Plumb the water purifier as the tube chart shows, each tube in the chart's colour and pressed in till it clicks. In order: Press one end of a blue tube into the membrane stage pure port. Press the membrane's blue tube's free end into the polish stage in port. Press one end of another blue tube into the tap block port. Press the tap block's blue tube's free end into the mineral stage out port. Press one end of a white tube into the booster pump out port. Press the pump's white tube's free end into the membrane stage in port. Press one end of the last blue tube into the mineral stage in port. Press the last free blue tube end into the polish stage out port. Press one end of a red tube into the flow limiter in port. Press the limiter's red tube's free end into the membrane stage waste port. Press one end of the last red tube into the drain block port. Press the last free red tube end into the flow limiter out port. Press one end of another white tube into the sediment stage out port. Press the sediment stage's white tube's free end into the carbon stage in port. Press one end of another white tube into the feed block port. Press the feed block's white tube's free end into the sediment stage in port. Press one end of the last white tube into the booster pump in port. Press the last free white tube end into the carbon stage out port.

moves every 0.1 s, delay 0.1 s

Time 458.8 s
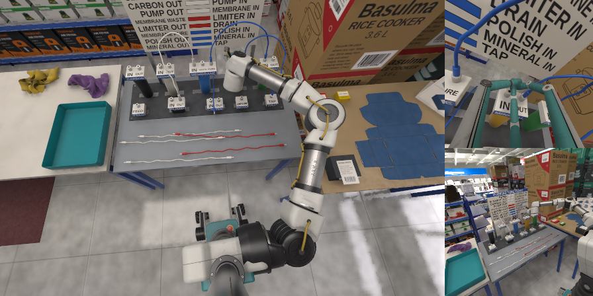C568 R515669447509537593600500490003t500499697i492506696m491490698e574621323

Rt500485501i520504501m492517500
Ri510500500m497510500
hold
hold
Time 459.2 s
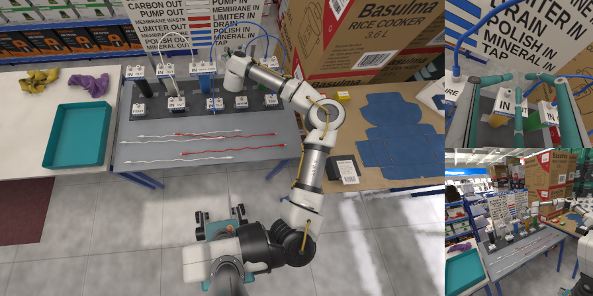C568 R515670447509537593600500490031t500478699i519511699m481511699e574621323

R499497496
R498493485
R497488471499500500500
R495483455496500500500
R494482444492500500500
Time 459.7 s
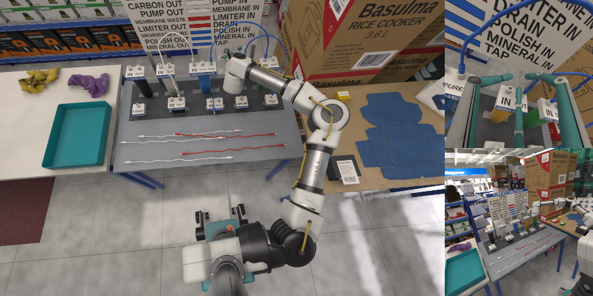C568 R514668441509537592600500490031t500478699i519511699m481511699e576620321

R493485437486499499500
R493488435482498499500e516479485
R493490434479497499500
R492493435478497499500
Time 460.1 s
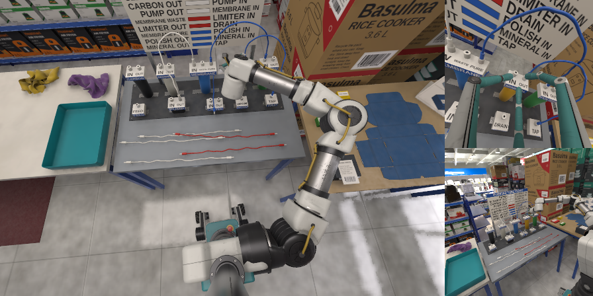C568 R512664421508550586600498492031t500478699i519511699m481511699e583614317

R489501439477497500500
R485512447476497500500
R481526458476497500500
R477539469476496500500
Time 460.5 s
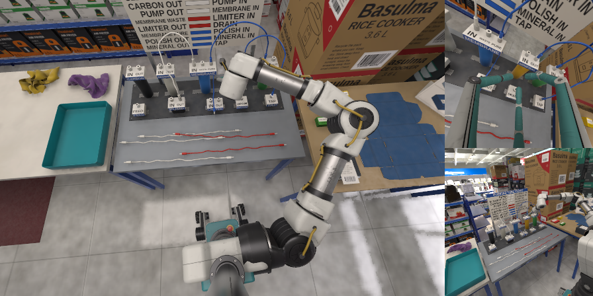C568 R508667402505570571600497496031t500478699i519511699m481511699e586609314

R475549479478496500500
R474554485479496501500e477522519
R474557489480497501500e476526519
R473557490481496501500
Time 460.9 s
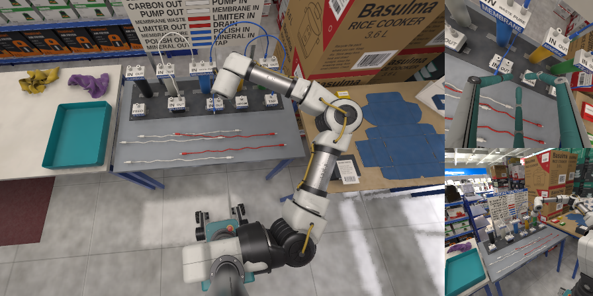C568 R500684393502586551600496501031t500478699i519511699m481511699e580615318

R474558490481496501500
R475556491482496502500
R478548492484497502500
R483538493488497501500
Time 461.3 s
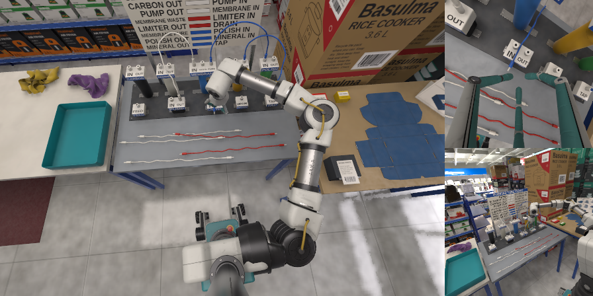C568 R492704389500595531600498506031t500478699i519511699m481511699e572624324

R489523496493498501500
hold
R498502498
hold
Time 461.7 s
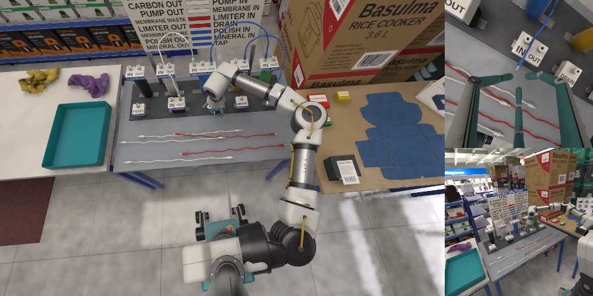C568 R488712387498597523600500508031t500478699i519511699m481511699e567631327

hold
R499500500
R497504508500501500500
R495510516
R493515524
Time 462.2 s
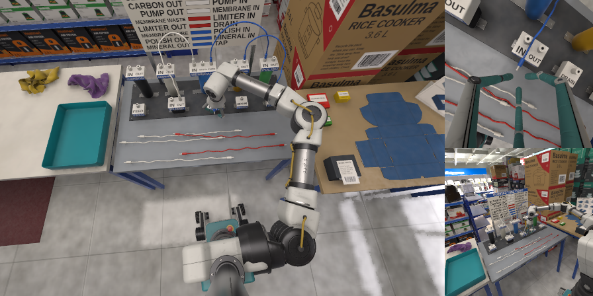C568 R488712388498597523600500508031t500478699i519511699m481511699e567631327

R492518526500501500500
R494518521
R496518513
R498512506
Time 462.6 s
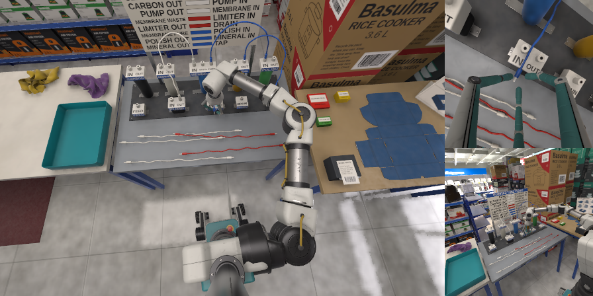C568 R486718396498597522600500507031t500478699i519511699m481511699e560636329

hold
hold
hold
R500503499503500500500
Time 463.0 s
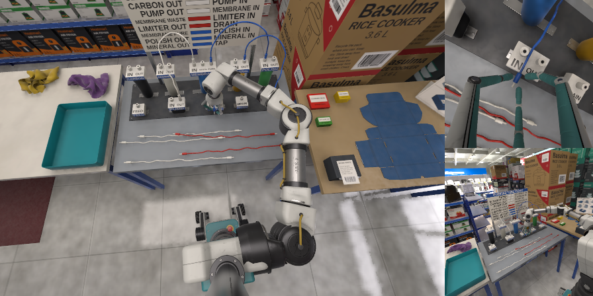C568 R486722398498597523600500507031t500478699i519511699m481511699e559638329

R500508499505500500500
R500509499505500500500
R499508500
hold
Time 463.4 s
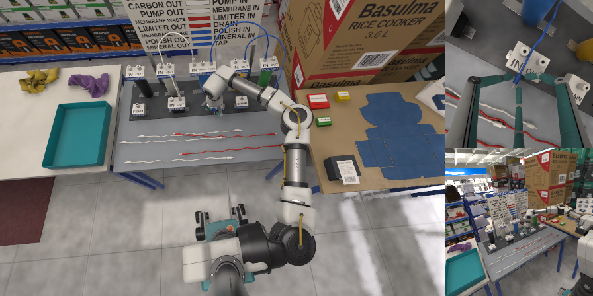C568 R486724398498596526600500507031t500478699i519511699m481511699e560638329

hold
R499500499
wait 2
R499500499
R499501499
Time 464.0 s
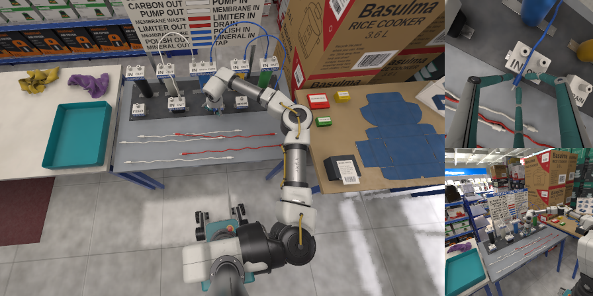C568 R486725398498596527600500507031t500478699i519511699m481511699e560639329

hold
hold
Rt500502500i499499500m502499500
Rt500505500i497498500m504498500
hold
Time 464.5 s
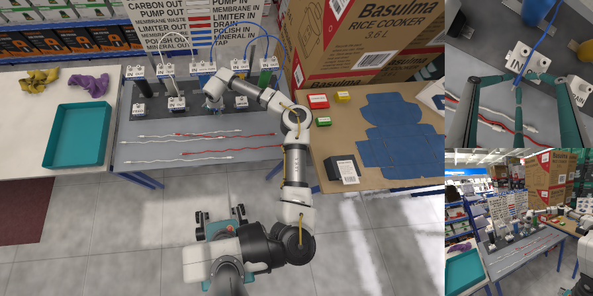C568 R486725399498596528600500507031t500478699i519511699m481511699e560639329

Rt500505500m504498500
Rt500505500i496498500m504498500
Rt500505500
R499500499500500500500t500500501m504498500
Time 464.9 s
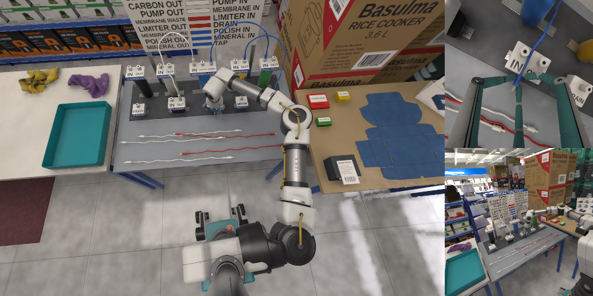C568 R486725399498596528600500506022t500485699i519511699m486508699e560639329

Rt500499500i496497500m499500500
hold
Ri496497500
R499501498i495497500
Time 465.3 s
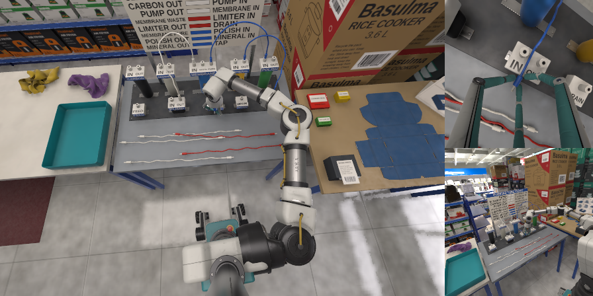C568 R486725399498596528600500506021t500485700i518511700m487508699e560639329

hold
Ri495496499
Ri494496499
hold
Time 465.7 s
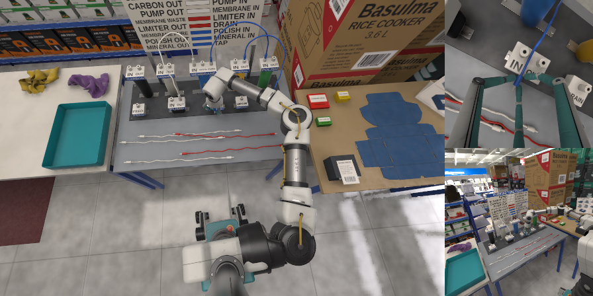C568 R486725399498596528600500506021t500485700i518511700m486508699e560639329

hold
hold
Ri494497499
hold
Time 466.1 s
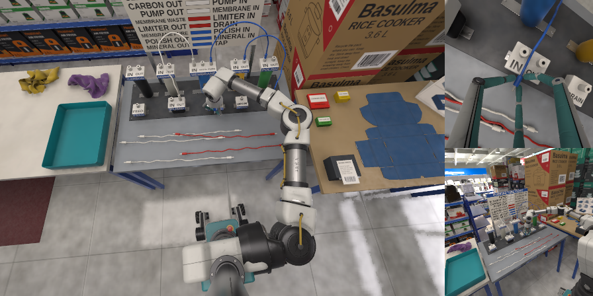C568 R486725399498596528600500506020t500485700i516509700m486508699e560639329

Rt500504499i494497498m504497499
Rt500512496i485491494m514492495
Rt500518493i476486490m522487491
Rt500518493i475486490m520487491
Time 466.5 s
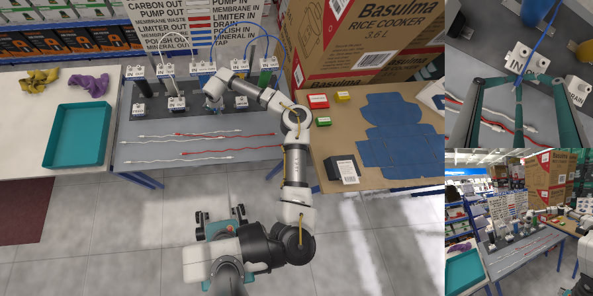C568 R486725399498596528600500506015t500488699i515508699m490507699e560639329

Rt500513495i483490493m515490493
Rt500510497i487493495m512493495
Rt500497504i503502504m497501504
Rt500498503i502502503m498501503
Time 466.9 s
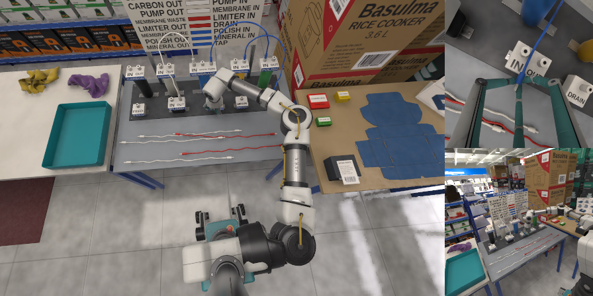C568 R486726399498596528600500506000t500495696i505502696m496502696e560639329

Rt500501502i500500503m500500503
Rt500505500i497498501m503498501
Ri496498500
Rt500505498i494497497m506496497
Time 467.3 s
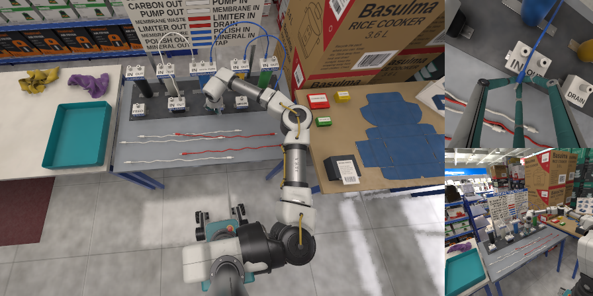C568 R486726399498596528600500507000t500494700i506504700m495504700e560639329

Rt500511496i487493494m513492494
Ri487492494
Rt500511496m513492494
hold
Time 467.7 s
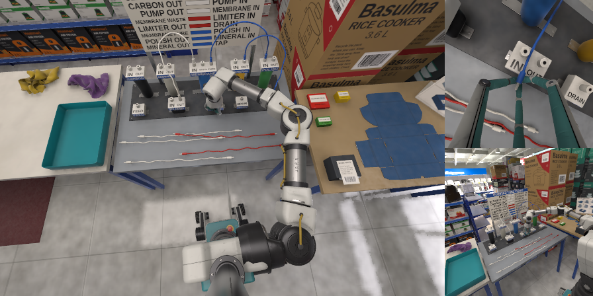C568 R486726399498596528600500506000t500496700i505503700m496503700e560639329

hold
hold
R499496500496499500500t500509496i489493495m511493495
R499494501492499499500t500500498i497498497m503497497
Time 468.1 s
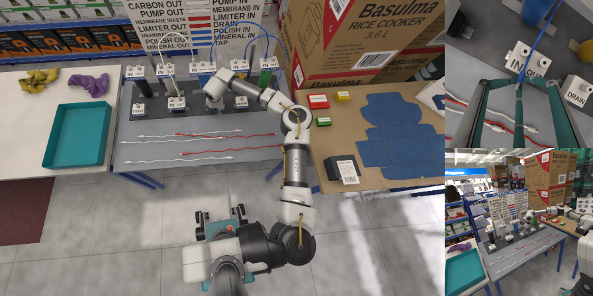C568 R486726399498596528600500506000t500496700i505503699m496503700e560639329

R499493502488499499500t500489499i508504499m492504499
R499493502487499498500t500484500i513507500m487507500
R499494503487500499500m488507501
R499496502488500499500
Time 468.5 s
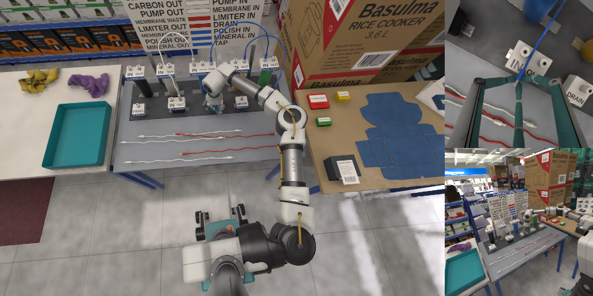C568 R486724399499599517600500507014t500485699i511506698m489506699e555641330

R499498501490500499500
R499498501492500499500
R499497505494500499500
R500497509
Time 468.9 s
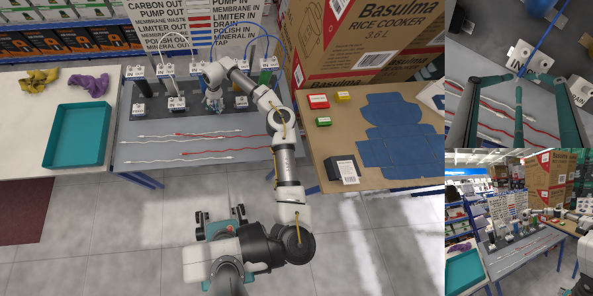C568 R486724399500600504600500508028t500479699i518510699m482510700e547643330

R500498508498500500500
hold
hold
hold
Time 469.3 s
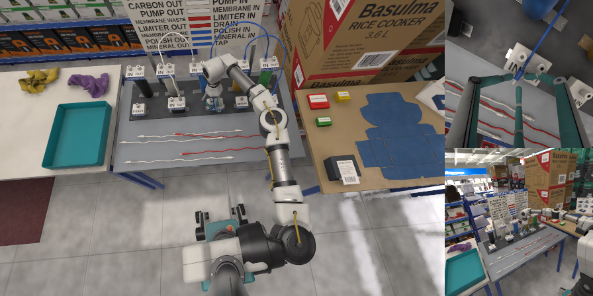C568 R486723401500600500600500507028t500479699i518510699m482510700e542645330

hold
hold
hold
hold
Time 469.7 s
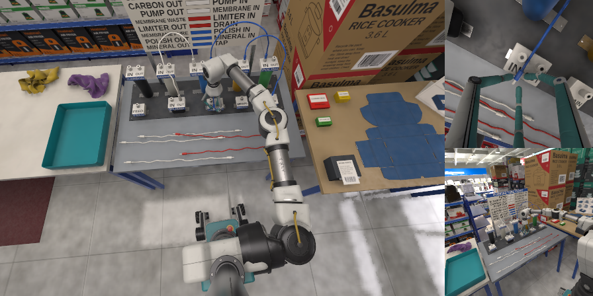C568 R486723401500600500600500508028t500479699i518510699m482510700e541645330

hold
hold
hold
hold
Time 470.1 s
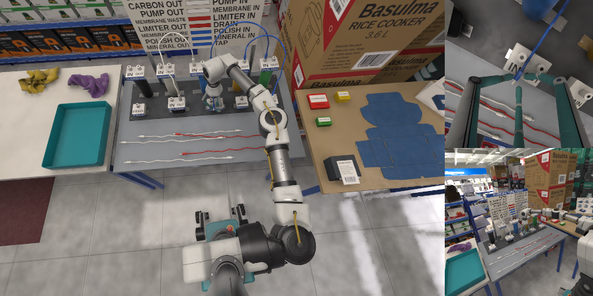C568 R486723401500600500600500508028t500479699i518510699m482510700e542645330

R500499498
hold
hold
R498498503506503500500t500501500i499499500m502499499
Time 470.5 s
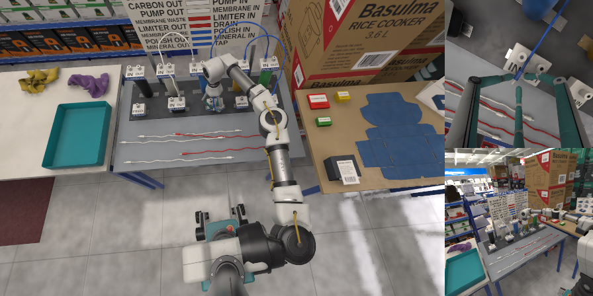C568 R486723401500600500600500508028t500479699i518510699m482510700e542645330

R496498506511505500500t500505499i493496498m508496498
R496498506510505500500t500501500i499500500m501500500
R498499503t500504499i494497499m505497499
Rt500498501i503502501m496502501
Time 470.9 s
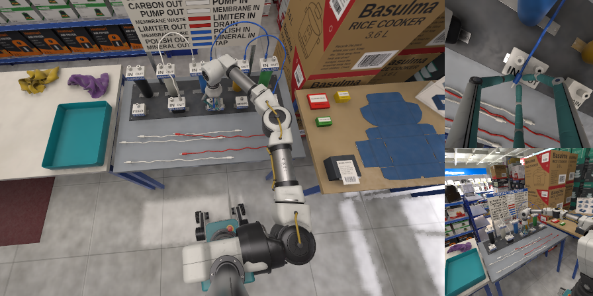C568 R486723404500600508600500504019t500482699i514508698m487508698e545643330

R499500499501500500500
Rt500498501
hold
hold
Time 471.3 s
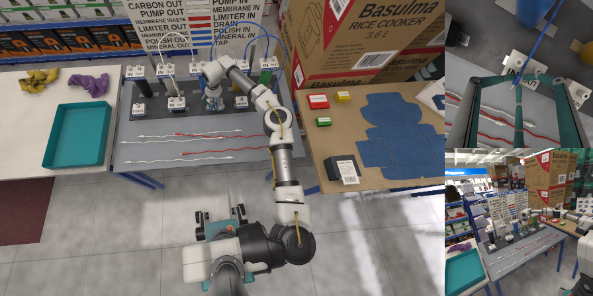C568 R485724404500599510600500503025t500481700i516509699m484509699e545643330

hold
hold
hold
hold
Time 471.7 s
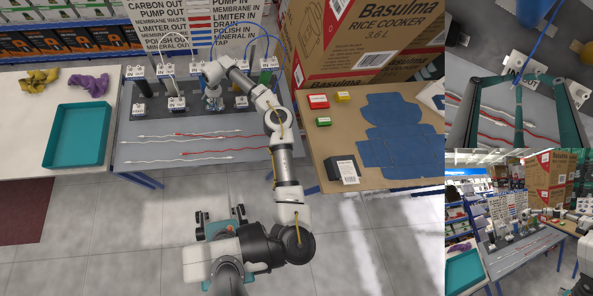C568 R485724404500599510600500503025t500481700i516510699m484510699e546643330

hold
hold
R500499500498500500500
R500500500496500500500
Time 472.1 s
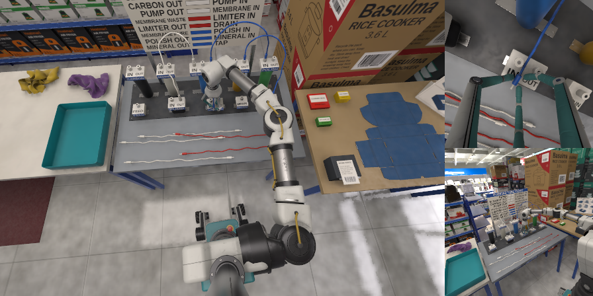C568 R485724404500599510600500503025t500481700i516510699m484510699e546643330

R499500500496500500500
R499500499497500500500
hold
hold
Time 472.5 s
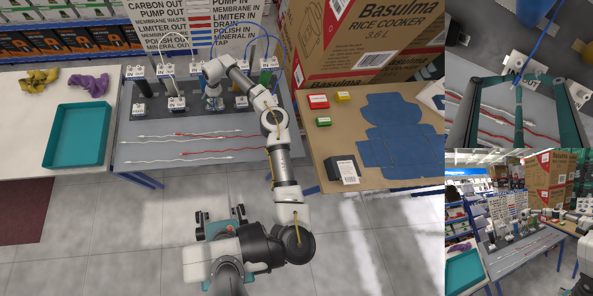C568 R485724405500600506600500503025t500481700i516510699m484510699e542644330

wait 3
Rt500503500i498499500m502499500
Rt500505500i497498500m504498500
Rt500505500i496498500
Rt500505500i497498500m504498500
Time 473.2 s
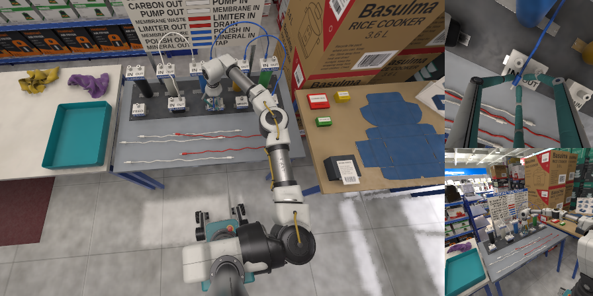C568 R485724405500600506600500503021t500483700i515509699m485509699e542644330

Rt500501500i496498500m504497500
Rt500501500i500499500m500499500
Rt500508497i491494497m508494497
Rt500516494i483489492m517490492
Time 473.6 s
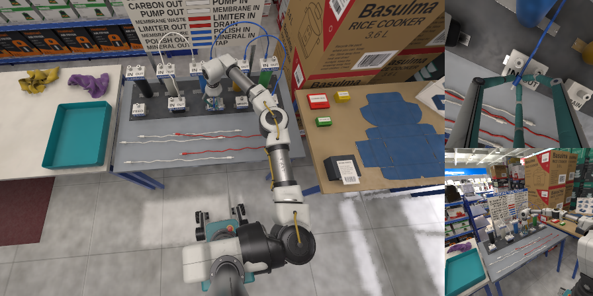C568 R485724405500600506600500503017t500484700i513508700m488508700e542644331

Rt500521492i477486489m524486489
R499499499i483486492
Rt500520493i494487497m524485489
Ri499485498
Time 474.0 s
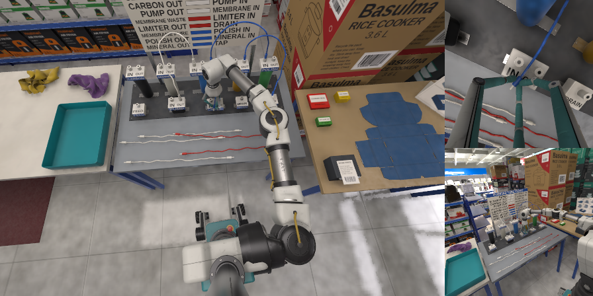C568 R485724404500600506600500503008t500488698i499507695m490507699e542645331

Rt500519493i499484497m523485488
hold
Rt499518493i499483496m522484488
R499496497t499519493i499482496m524483488
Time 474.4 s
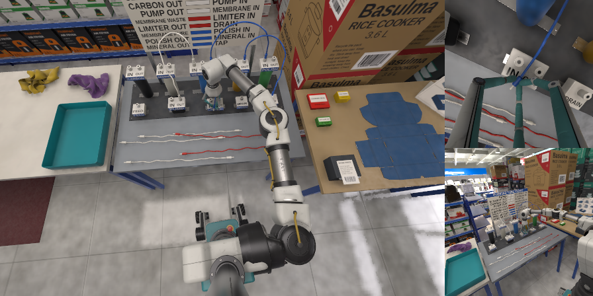C568 R485724404500600505600500503008t500488698i500507696m490506699e542645331

R500491491
R501487481501499500500t499518494i501484498m517485491
R504487469501498500500t500516495i491493496m510491495
R506489461501496500500i487494495m506492496e539485497
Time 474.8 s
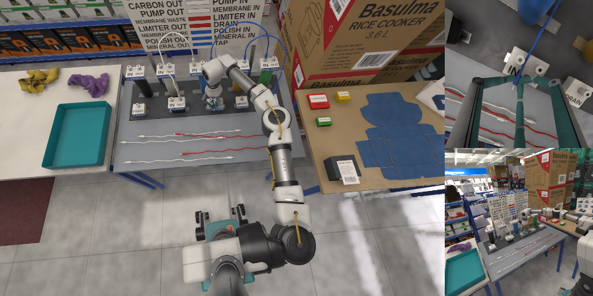C569 R486723402500600506600500503005t500485699i506504697m497505697e546643330

R507492457501496500500i487493494m506491496
R507492456501496500500m508489495
R508492456501496500500t500514495i491490495m510488494
R508490458500496500500
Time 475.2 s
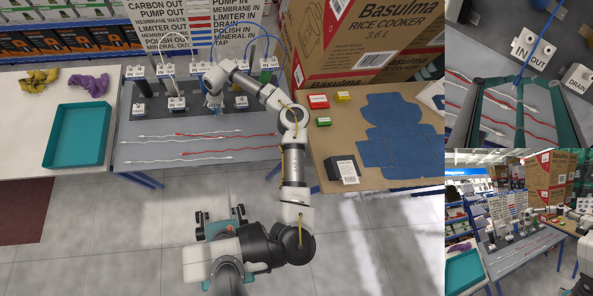C568 R488720389500600508600500507006t500486699i503506697m495507698e559637329

R509488459
R509485462500498500500
R510483464
R510482466
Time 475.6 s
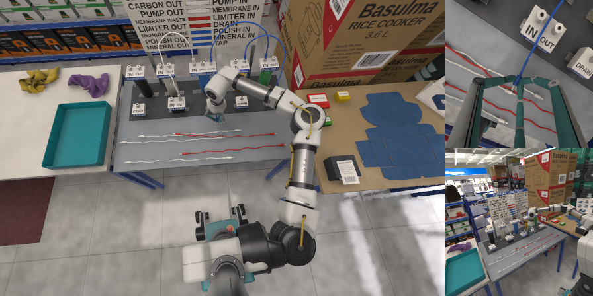C568 R491716376499600509599500511006t500486699i504506697m495507697e569634327

R510482468499500500500
R508484473
hold
hold
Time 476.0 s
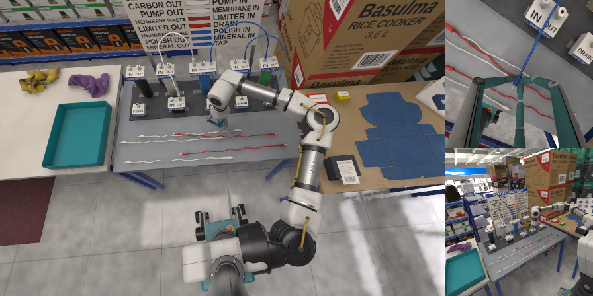C568 R494711366499600509599500511006t500486699i504506697m495507697e576630324

R499498497
hold
hold
hold
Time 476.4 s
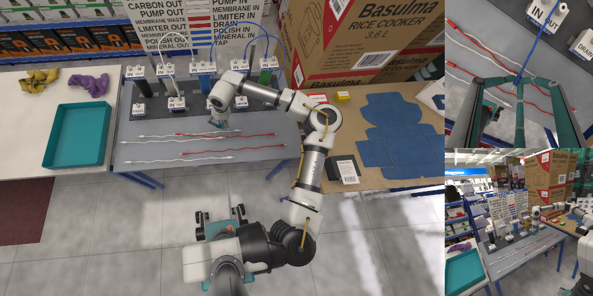C568 R494710364499600509599500511006t500486699i504506697m495507697e577630324

R504481501502499500500
R509463504504499500500t500517494i488489493m512487494
R513446507506498501500i487488493e516475488
R514441508506498501500t500518493m512487493
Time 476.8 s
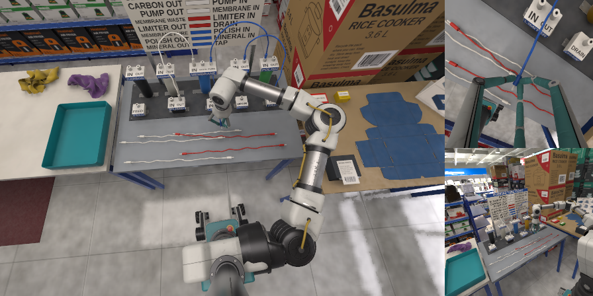C568 R496703365499599511599500512006t500486699i503506696m495507697e578628323

R514439510506498501500i488489493
R514440512506499500500
R513441515506499500500
R511443517506499500500
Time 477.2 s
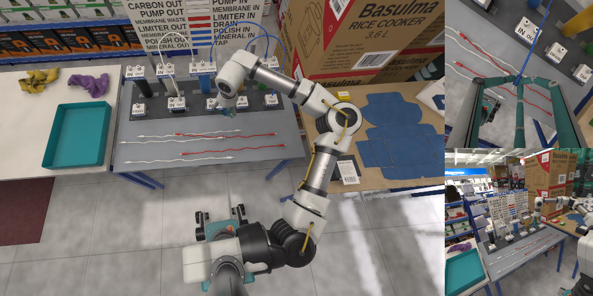C568 R501683369497598518599500514006t500487699i503506696m495507697e583619318

R509446520506499501500
R508449522507499501500
R507452524506499501500e496482494
R506452525506499500500e492481495
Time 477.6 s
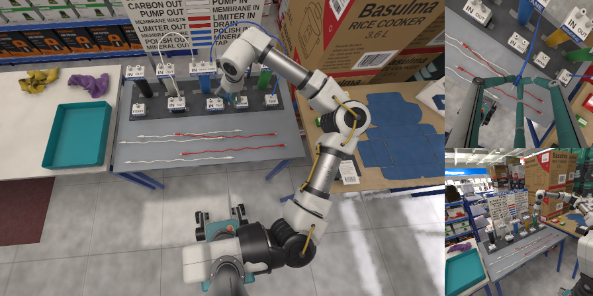C568 R504666377496597525599500515006t500487699i503506696m495507697e583613316

R505453523506499500500
R505454521507499500500
R505455516507500501500
R504455512507500501500
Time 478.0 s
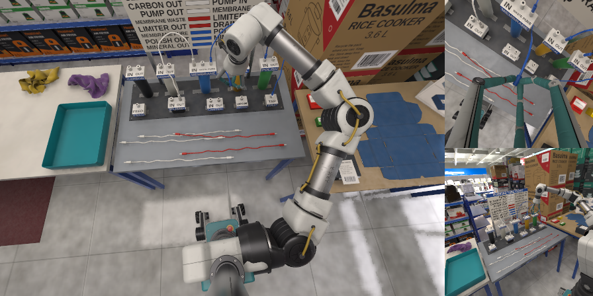C568 R506651386495595531599500516006t500487699i503506696m495507697e580607314

R503456506506500501500i488489494m512486494
R503457502506500501500
R502460499506500501500
R502461496506500501500
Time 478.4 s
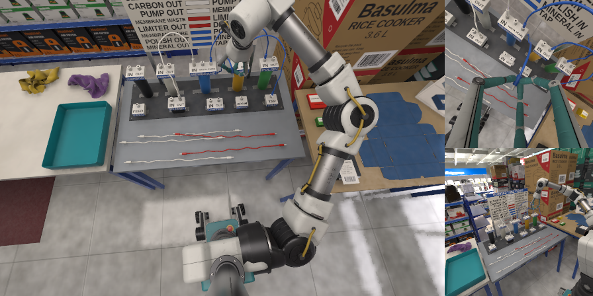C568 R508637389494593537599500516006t500487699i503506697m495507698e579602312

R501463494506500500500
R501463493506500500500
R501464493506500500500
R501466493505500501500m512485493
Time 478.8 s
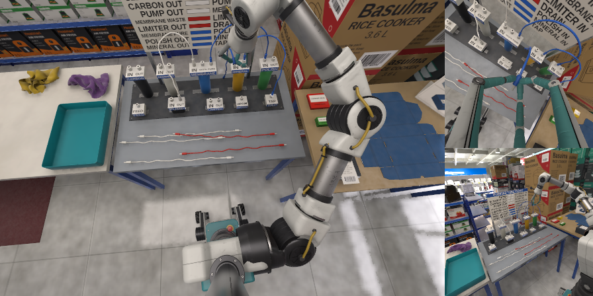C568 R508625388493590543599500516006t500487699i503506697m495507698e579597310

R500476495
hold
R499495498501500500500
hold
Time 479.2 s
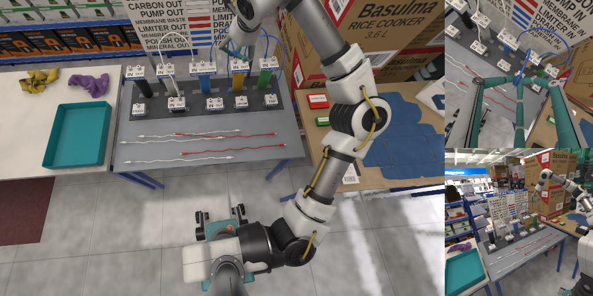C568 R509618387492588546599500516006t500487699i503506697m495506698e578594308

hold
hold
hold
hold
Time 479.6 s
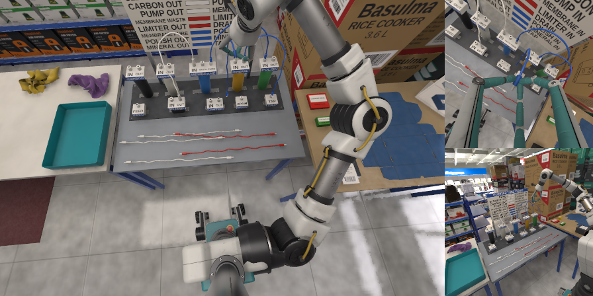C568 R509617387492588547599500516006t500487699i503506697m495506698e579594308

R507498485500496500500
R516496471500492500500t500517494i488490494m511485493
R525493457499488500500e543508482
R530492451499486500500t500516494i490490494m510485494e546509479
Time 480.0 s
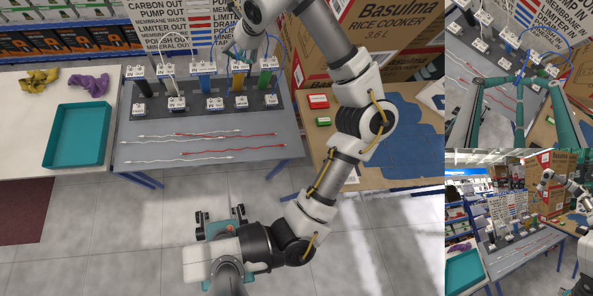C568 R512617382490588546598500521006t500487699i503506697m495506698e583595306

R530492449499484500500t500517494i489489494m511485493
R529493450499483500500t500519493i486488493m514484492
R524494457499482499500t500522492i484487491m516482490
R517495465499482499500t500523491i483486490m518482489
